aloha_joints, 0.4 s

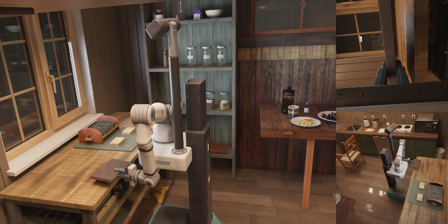R joints -97 66 127 103 -87 103, 243 307 53, 99 -11 -1, -1 0 -100, 17. Torso joints 487. Base. Camera -544 1522 839, 34 -89 -31, -94 -33 -7
[-1.686, 1.155, 2.215, 1.790, -1.513, 1.792, 0.15, 0.487, 0.000, 0.000, 0.000]

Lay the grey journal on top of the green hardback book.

[-1.630, 1.130, 2.259, 1.731, -1.529, 1.814, 0.00, 0.487, 0.000, 0.000, 0.000]
